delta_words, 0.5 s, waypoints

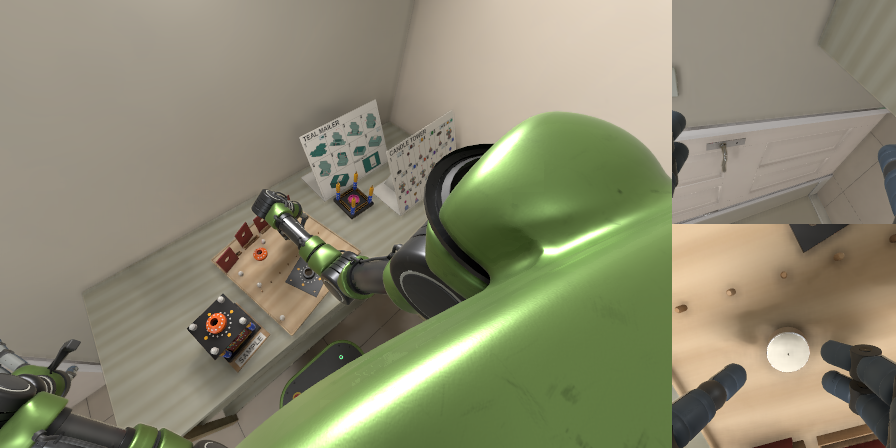R -162 839 508, -2 100 -1, -77 -2 -64, 51, tips 0 -35 145, 12 33 147, -12 33 147. L -641 601 37, -79 47 38, 43 88 -21, 126, tips 0 75 145, 12 -74 147, -12 -74 147. Base. Head -40 57. Camera 901, 0 84 54, 100 0 0

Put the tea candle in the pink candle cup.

R left 2 down 29 near 2 tipnear 1 open 1t500500500i500500500m500500500 L right 0 B500500500 E501499
